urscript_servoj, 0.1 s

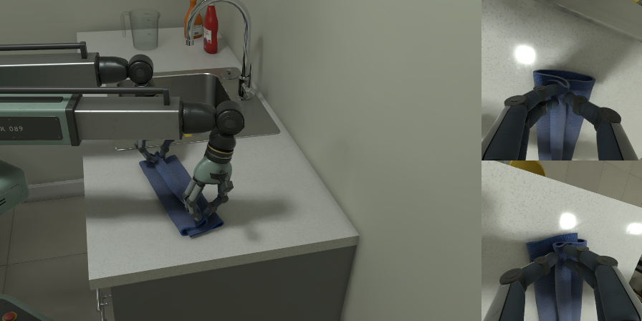R joints 58 91 192 -7 -105 153, 320 -655 954, -23 14 -96, -81 51 27, 8, tips 0 -14 143, 12 11 145, -12 11 145. L joints -53 91 269 5 -84 -159, 463 -421 952, 0 -16 -99, 85 -53 9, 7, tips 0 12 144, 12 -12 146, -12 -12 146. Torso joints 668. Camera -466 -1162 1717, 74 39 -55, 49 -87 5
servoj([1.0097, 1.5913, 0.192, -0.1240, -1.8337, 2.6769]) # right
rq_move(238) # right
set_thumb([0.000, -0.014, 0.143]) # right
set_index([0.012, 0.011, 0.145]) # right
set_middle([-0.012, 0.011, 0.145]) # right
servoj([-0.9278, 1.5941, 0.269, 0.0947, -1.4659, -2.7798]) # left
rq_move(240) # left
set_thumb([0.000, 0.012, 0.144]) # left
set_index([0.012, -0.012, 0.146]) # left
set_middle([-0.012, -0.012, 0.146]) # left
set_torso([0.668])

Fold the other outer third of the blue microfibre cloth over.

servoj([1.0259, 1.6123, 0.174, -0.0888, -1.7786, 2.6675]) # right
rq_move(179) # right
set_thumb([0.000, -0.027, 0.145]) # right
set_index([0.012, 0.027, 0.146]) # right
set_middle([-0.012, 0.026, 0.146]) # right
servoj([-0.9381, 1.6058, 0.269, 0.0644, -1.4754, -2.7693]) # left
rq_move(179) # left
set_thumb([0.000, 0.027, 0.145]) # left
set_index([0.012, -0.026, 0.146]) # left
set_middle([-0.012, -0.026, 0.147]) # left
